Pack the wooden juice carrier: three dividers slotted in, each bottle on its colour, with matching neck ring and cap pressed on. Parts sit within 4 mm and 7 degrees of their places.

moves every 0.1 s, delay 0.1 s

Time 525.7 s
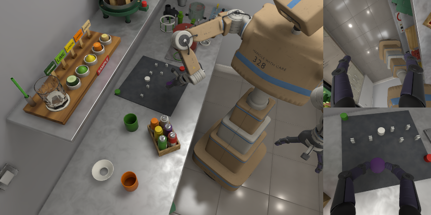C556 R509783480447576537558500582031t500477646i500525646e525685471 L617694327500600500428500569126t500575646i500426647e660630364

R498487449500490500500
R497487449500490500500
R497487448499490500500
R497486449499490500500
R498486450500491500500
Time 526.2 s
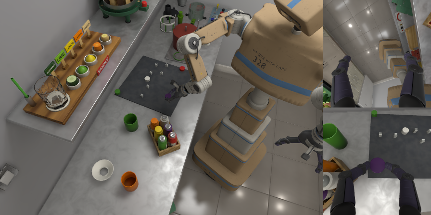C556 R507776452442577527542499591031t500477646i500525646e532680459 L617694327500600500428500569126t500575646i500426647e660630364

R497486448500491500500
R497487448499491501500
R497486449499492501500
R497487450499493500500
R497488453499494500500
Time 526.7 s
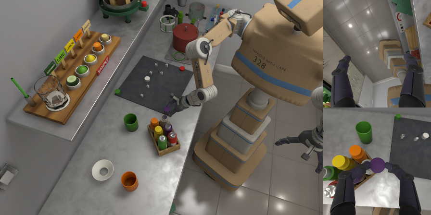C556 R505770426439577519529499596031t500477646i500525646e540679449 L617694326500600500428500569126t500575646i500426647e660630364

R498491464499495500500
R499495477
R499500490
R500503498
R501502502500499501500
